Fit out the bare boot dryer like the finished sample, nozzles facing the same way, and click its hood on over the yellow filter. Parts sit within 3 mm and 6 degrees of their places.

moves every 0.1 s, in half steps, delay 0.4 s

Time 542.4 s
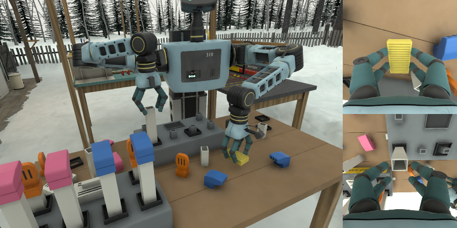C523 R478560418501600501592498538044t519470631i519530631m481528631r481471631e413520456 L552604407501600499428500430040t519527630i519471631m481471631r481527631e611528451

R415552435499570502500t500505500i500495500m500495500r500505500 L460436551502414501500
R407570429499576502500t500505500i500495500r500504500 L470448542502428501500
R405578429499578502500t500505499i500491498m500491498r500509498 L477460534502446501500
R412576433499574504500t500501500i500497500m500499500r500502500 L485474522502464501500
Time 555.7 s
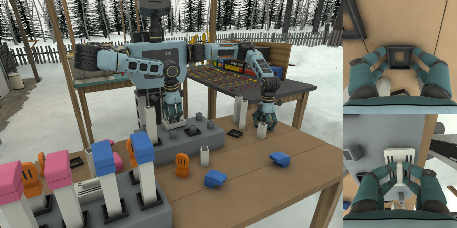C523 R497592457501600509461492592006t519489629i519511631m481511631r481489630e423520438 L612620482500600500530500405051t519533630i519466631m481466631r481534631e602534551

R498506506491500501500 Lt500463484i500553470m500553470r500449471
R498506506489500502500 Lt500461481i500555465m500555465r500446465
R499508504489500500500 Lt500462482
R497510501493500502500 Li500555465r500447466
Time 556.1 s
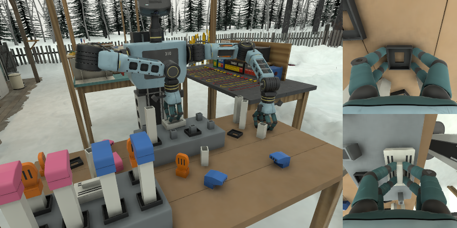C523 R497592458501600508461493592006t519489629i519511631m481511631r481489630e424520438 L612620482500600500530500405047t519531630i519467631m481468631r481531631e602534551

R497514501
R497520501
R497528501
R497532501500500500500t500533477m500454456
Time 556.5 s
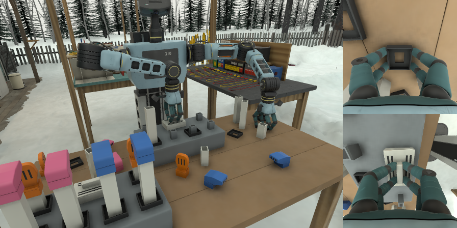C523 R497593458500600502461498592006t519489629i519511631m481511631r481489630e425519438 L612620482500600500530500405044t519529630i519468631m481469631r481529630e602534551

hold
R497532501
hold
R497530501
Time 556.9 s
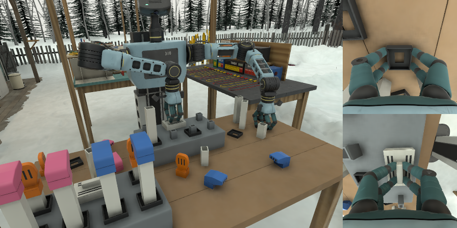C523 R497594458500600501461499592006t519489629i519510630m481511630r481489630e426519438 L612620482500600500530500405044t519529630i519468631m481469631r481529630e602533551

R497520501
R497510501
R497502501
R497496501
R497494501
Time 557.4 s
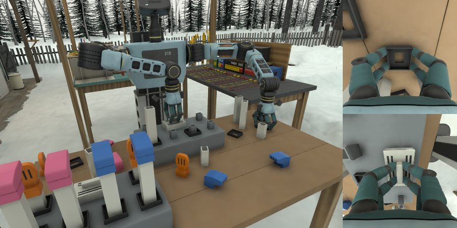C523 R497594458500600501461499592006t519489629i519510630m481511630r481489630e426520438 L612620482500600500530500405044t519529630i519468631m481469631r481529630e602534551

hold
hold
L497498501
hold
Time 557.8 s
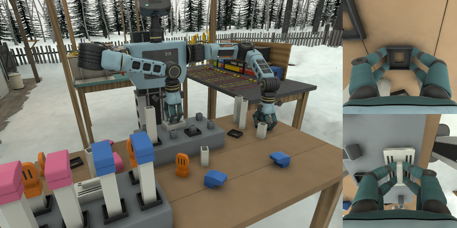C523 R497594458500600502461498592006t519489629i519510630m481511630r481489630e426520438 L612620482500600500530500405044t519529630i519468631m481469631r481529630e602534551

hold
Rt500518490i500471482m500471482r500529482 L497476501
Rt500499500i500499500m500499500r500499500 L497448501
Rt500498500i500502500m500502500r500498500 L497410501
Rt500496500i500504500m500504500r500496500 L497382503
Ri500504499m500504499r500497499 L492358499
R497496501t500498499 L482346496
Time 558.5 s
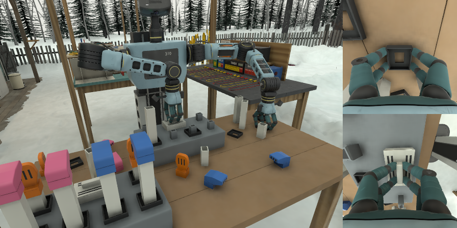C523 R497594458500600502461498592007t519488630i519511631m481511631r481489630e426519438 L612618481500600500530500405044t519529630i519468631m481469631r481529630e602533552

R494478500t500499500i500504500m500503500r500497500 L457350484e498466495
R488456498t500498501m500503500r500497500 L431366473e497456473
R469442491500498500500t500497502i500503501r500497501 L398400458502498501500e497456456
R449442483500496500500t500492502i500508501m500508501r500492501 L373436447502496501500
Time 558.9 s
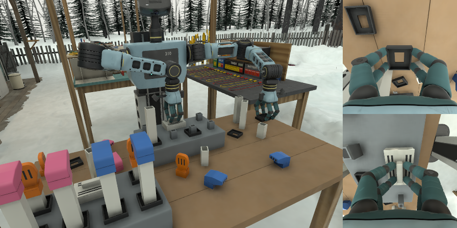C523 R497593458500600501461499592015t519484630i519515631m481516631r481485630e426519438 L612599481500600499530499405044t519529630i519468631m481469631r481529630e601530557

R416464469500494500500t500481501i500519501m500519501r500481501 L354470440502496501500
R386490458500492500500t500480500i500520500m500520500r500479500e379506521 L347490435502496501500
R361510449500490500500r500484500e353522535 L343500434
R350522445500488500500e345534551 L343504434499496502500
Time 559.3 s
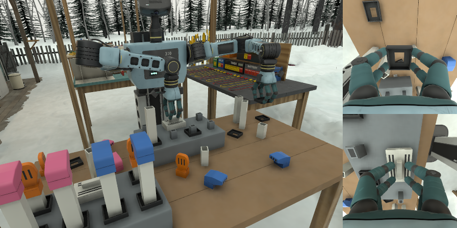C523 R495586458500600501460499592021t519482631i519518631m481519631r481482631e420516439 L600578476501600499531499405044t519529630i519468631m481469631r481529630e601523552

R346526443499488502500i500504500 L343504436499496502500
R344530443499488502500t500499500i500502500m500502500 L343506436499494502500
R344536444499490502500 L344506436e437476381
R345542445499490502500 L344506436499496502500
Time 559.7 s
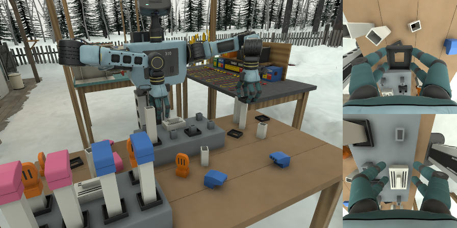C523 R476584450501600501456499590060t519462631i519537631m481538631r481462631e397518444 L576576466501600501533500405044t519529630i519468631m481469631r481529630e598518536

R345546445497490503500 L344506436499496502500
R346546443497488503500 L344506436
R346546443497488503500 L344506436499496502500
R345546445499488504500 L346506437497496501500
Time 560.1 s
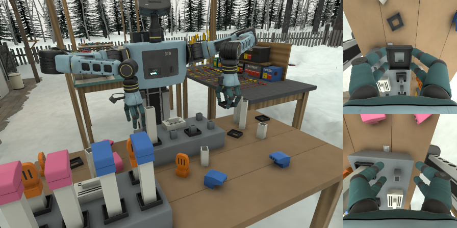C523 R451589440501600501450499587063t519460631i519540631m481540631r481460631e374528459 L551577455501600501535500406044t519529630i519468631m481469631r481529630e589514517

R347546446499490504500 L346506437497496503500
R351546447499490504500e477522562 L354510440497496503500
R368546453497490501500e485518546 L376524450
R387546460497492501500e491512529 L405540463497496501500
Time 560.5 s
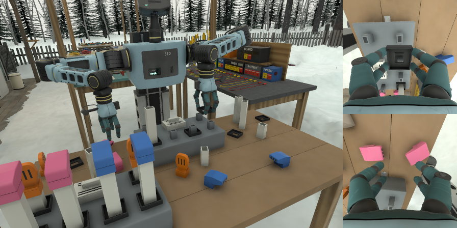C523 R426597431501600500445500583064t519460631i519540631m481540631r481460631e362537477 L525578444501600501537501407044t519529630i519468631m481469631r481529630e572514499

R420546473e498508510 L440550478
R449542481499496504500 L468550488
R476528491 L486536497
R488514498
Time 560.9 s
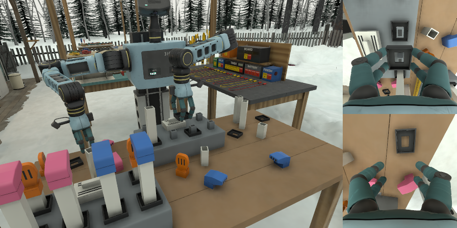C523 R402604422501600501440500580064t519460631i519540631m481540631r481460631e359540485 L502580434501600501539501408044t519529630i519468631m481469631r481529630e553517488

hold
hold
Lt500463483m500555464
hold
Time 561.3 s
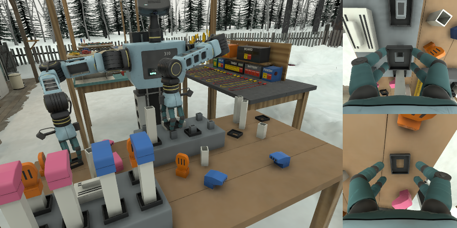C523 R394611419500600500438500579064t519460631i519540631m481540631r481460631e359540485 L497588432501600501540500408044t519529630i519468631m481469631r481529630e549520486

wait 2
R505498504 L505500504
hold
R506498502
hold
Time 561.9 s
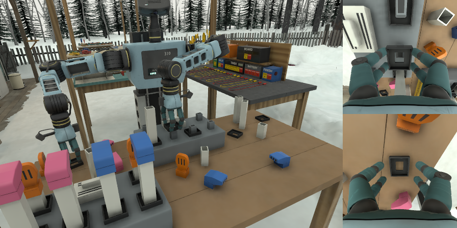C523 R393611419500600500438500579064t519460631i519540631m481540631r481460631e359540486 L496588432501600500540500408044t519529630i519468631m481469631r481529630e549521486

hold
hold
R500514504 L502506501502502501500
R500530504 L502514501t500468487i500550472m500550471r500452473
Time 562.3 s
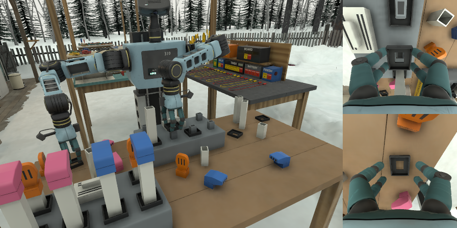C523 R394611419500600500438500579064t519460631i519540631m481540631r481460631e359540485 L497588432501600500540500408044t519529630i519468631m481469631r481529630e549521486

R500540504 L502522501t500471490i500546477m500546477r500456478
R499538504t500505500i500495500m500495500r500505500 L502526501t500474492i500543481m500543480r500460482
R499528502 L502530501t500476493i500540483m500540483r500462484
R501520503t500505500i500495500m500495500r500505500 L501536503t500477493i500538484m500538484r500464485
Rt500505500i500495500m500495500r500505500 L501538503t500478494i500537485m500537485r500465486
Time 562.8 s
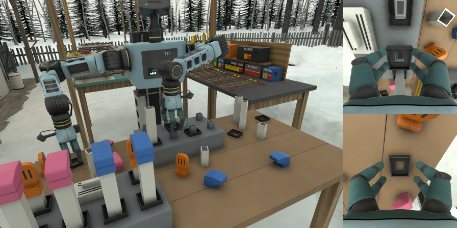C523 R394614419500600500438500579064t519460631i519540631m481540631r481460631e359540484 L497590432500600501539501408045t519529630i519468631m481469631r481530630e549522486

Rt500505500i500495500m500495500r500505500 L501536503t500483496i500528491m500528491r500474492
Rt500505500i500495500m500495500r500505500 L501528503t500494499i500510498m500510498r500491498
Rt500500499i500499500m500499500r500505500 L501518503t500501500i500499500m500499500r500501500
Rt500508499i500488498m500488498r500512498 Lt500503500i500497500m500497500r500503500
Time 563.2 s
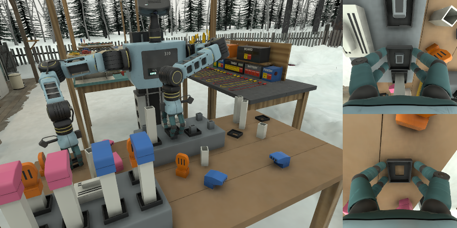C523 R394619419500600500438500579054t519465631i519535631m481536631r481465631e360539483 L497595431500600501539501408045t519530630i519468631m481469631r481530630e549525486

R501496503t500516496i500475493m500475494r500524493 Lt500505500i500495500m500495500r500504500
R503478503t500523494i500465488m500465488r500533488 Lt500508500i500494500m500493500r500508500
R509458505 L500496504t500506501m500495500
R527440512500502500500 L502478505499502502500i500498500
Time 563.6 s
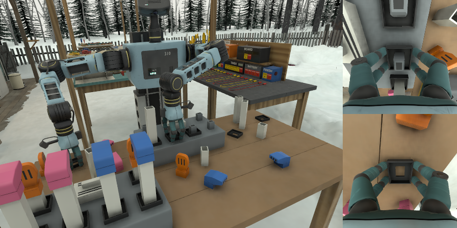C523 R394620419500600500438500579050t519468631i519534631m481533631r481468631e360539483 L497600431500600501539501408049t519531630i519466631m481467631r481532631e548527485

R550434521500506500500t500521494 L508456507499504502500
R582430532500508500500 L525442513500510500500m500500501r500500501
R606428541500512500500 L545438523500520500500t500501500i500499500m500499500r500501500
R623428548500512500500 L577452539500534500500
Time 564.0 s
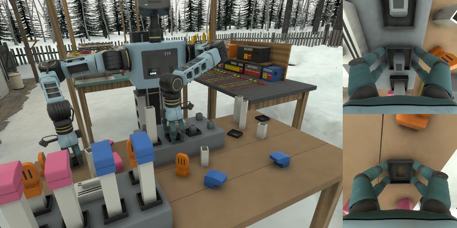C523 R395616419500600500438500579046t519470631i519532631m481532631r481470631e359539484 L497600431500600501539501408062t519539631i519461631m481461631r481538631e549526485

R629428550500514500500 L608466555500548500500
R631428550501512498500 L630478565500558500500e616476566
R633428551501512498500 L640484571500564500500e618482580
R630430552503512499500 L641486573500564500500
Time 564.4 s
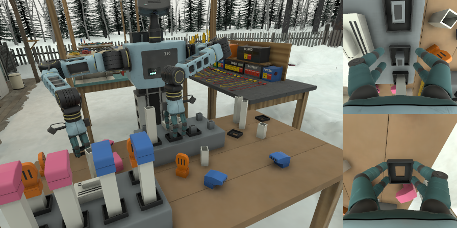C523 R408604424500600499442500582046t519470631i519532631m481532631r481470631e360538482 L501591434500600501533501405063t519539631i519461631m481460631r481540631e556521488

R630430552503514499500 L643488574503566499500
R630430552503514499500e575440406 L645490575503566499500
R629432550501514498500 L643496574503566499500
R618450545501512498500 L639514573501564498500
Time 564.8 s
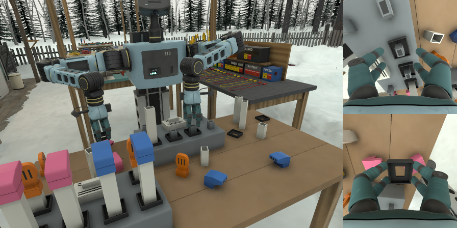C523 R430593432500600499448501586046t519470631i519532631m481532631r481470631e365534470 L522587443500600500501500400063t519540631i519460631m481460631r481540631e576518501

R603474540501510498500 L631538567501560498500
R584508533501508498500 L613570559501550498500
R565534526501506498500 L591596548503542499500e530538562
R542548518 L571604539501532498500
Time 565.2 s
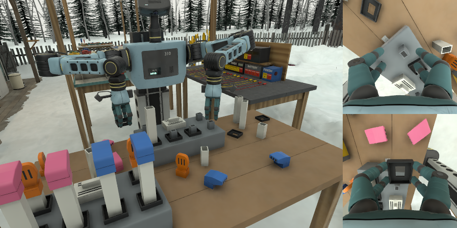C523 R451581439499600499455501589046t519470630i519532631m481532631r481470631e378524455 L546586455500600500464500407063t519540631i519460631m481460631r481540631e592519519

R522548510 L555596531500526500500
R507532505501502498500 L540576525500520500500
L529556519500514500500
R499504502 L517532511
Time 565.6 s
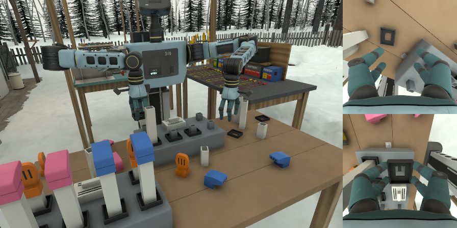C523 R464583445499600499459501591046t519470630i519532631m481532631r481470631e389521447 L564598464500600500439500421064t519540631i519460631m481460631r481540631e598526531

hold
L501504503
hold
hold
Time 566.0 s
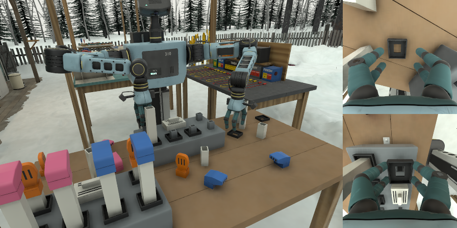C523 R466588445500600500460500592046t519470630i519532631m481532631r481470631e390523446 L571610468500600500430500428064t519540631i519460631m481460631r481540631e599530534

hold
hold
hold
R497500501 L497498501
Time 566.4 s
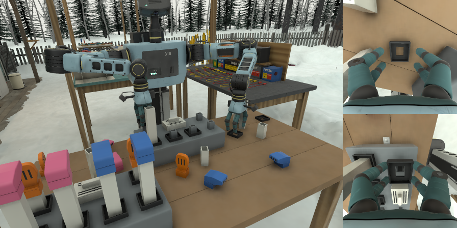C523 R466588445500600500460500592046t519470630i519532631m481532631r481470631e390523446 L572611468500600500430500429064t519540631i519460631m481460631r481540631e599530535

L496498500
hold
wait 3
R497506501502498501500e503494499 L501518503
R497514501 L503534503499500497500
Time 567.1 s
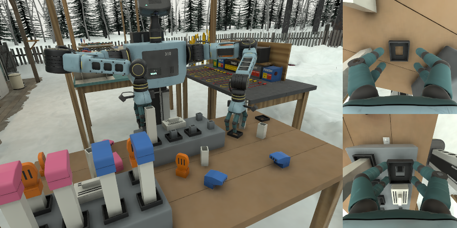C523 R466588445500600500460500592046t519470630i519532631m481532631r481470631e390523447 L571611468500600500430500429064t519540631i519460631m481460631r481540631e599530534

R497520501 L503542503
R499526502 L502538501t500495500i500505500m500505500r500495500
R499530502 L499528502
R499536502 L499520502t500495500i500505500m500505500r500495500
R499538502 Lt500495500i500505500m500505500r500495500
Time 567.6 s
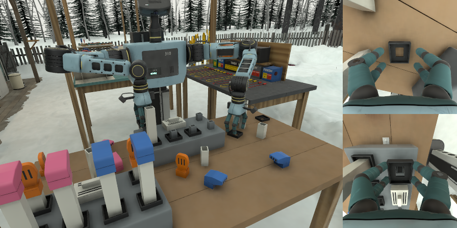C523 R466590445500600501460499591046t519470630i519532631m481532631r481470631e391522446 L572616468501600500430500429064t519540631i519460631m481460631r481540631e599531533

R497536501t500516496i500474492m500474492r500525492 Lt500495500i500505500m500505500r500495500
R499528502t500505499i500491498m500491498r500509498 Lt500495500i500505500m500505500r500495500
R499518502t500499500i500501500m500501500r500499500 L499500502t500501500i500500501m500505500r500495500
R499510502t500497500i500503500m500503500r500497500 Lt500496499i500506499m500506499r500495499
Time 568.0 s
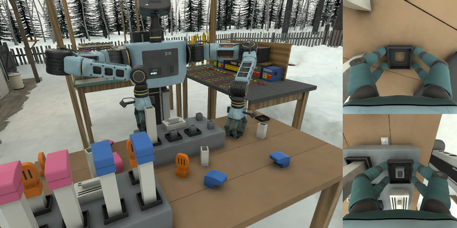C523 R466596445500600501459499591046t519470630i519532631m481532631r481470631e391524446 L572620468501600500430501429053t519534631i519465631m481465631r481535631e599533532

Rt500495500i500505500m500505500r500495500 L499496502t500488497i500519496m500518496r500482496
Rt500492500i500507500m500507500r500492500 L497480501500498500500t500479494i500531490m500530491r500470491
R497496501i500505500m500505500r500494500 L493458502500494500500t500478494i500534489m500533489r500467489
R496476500t500497500i500502500 L473434503500482500500i500533488
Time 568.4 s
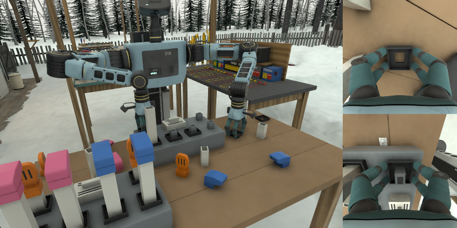C523 R466600445500600501459499591050t519468631i519534631m481534631r481468631e392526445 L572620468501600500430500429050t519533631i519467631m481467631r481533631e599533532

R488454498500498500500r500499500 L453416506500466500500
R469440486500496500500m500499500 L431404509500448500500
R445436469500492500500t500506500i500495500m500495500r500505500 L413398511500434500500e493460485
R418438446500486500500 L402398513500424500500e485452471
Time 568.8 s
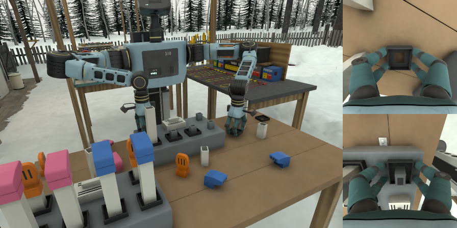C523 R466599445500600501460499591063t519461631i519539631m481539631r481461631e392526445 L571615468501600500433500426046t519530630i519468631m481469631r481531631e599531534

R397442421500482500500i500495500m500495500r500505500 L395400513502420501500
R389444402499480502500t500504500i500495500m500495500r500505500 L393402514502418501500
R395446387499478502500t500502500 L393408512501418503500
R410446373499476502500t500509499i500486498m500486498r500514498 L402430511501424503500
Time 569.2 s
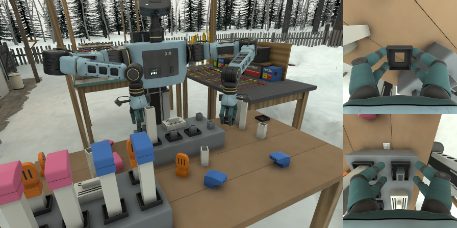C523 R459589441500600501456500590056t519465631i519536631m481536631r481464631e383525451 L558598469501600499461500408046t519530630i519468631m481469631r481531631e598525532

R426448364499476502500t500504500i500493499m500494499r500506499e506486496 L413460511501432503500
R445450360497478501500t500512498i500482496m500482496r500518496e528474476 L426496509502442501500
R461456364497480501500t500497501i500505501m500505501r500495501 L437524509500452500500
R478482381497484501500t500495501 L454538509499464502500
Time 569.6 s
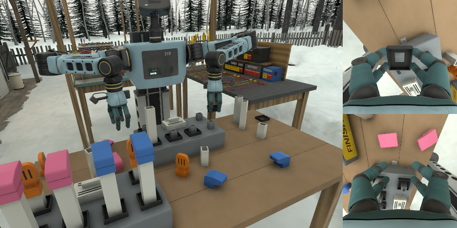C523 R441580423500600501445499584045t519470630i519530631m481530631r481470631e374527459 L541583471501600500506500400045t519530630i519468631m481469631r481531631e594517525

R489508402497486503500 L472540507499478502500
R497530433 L487526506499488502500
R499538457495494502500
R501528479 L499504504
